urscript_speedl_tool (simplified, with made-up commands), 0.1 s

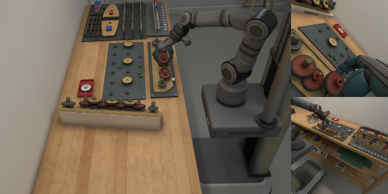R 58 783 1097, 0 100 0, -100 0 -3, 45, tips 12 10 105, 21 67 105, 5 68 105. Base. Camera 1673, -2 68 73, 100 4 0

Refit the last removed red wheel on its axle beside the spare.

speedl(in_tool([-0.001, 0.001, 0.031, 0.00, 0.00, 0.00]), a=5)
rq_move(158)
set_thumb([0.000, 0.000, 0.000])
set_index([0.000, 0.000, 0.000])
set_middle([0.000, 0.000, 0.000])
set_base([0.000, 0.000, 0.00])
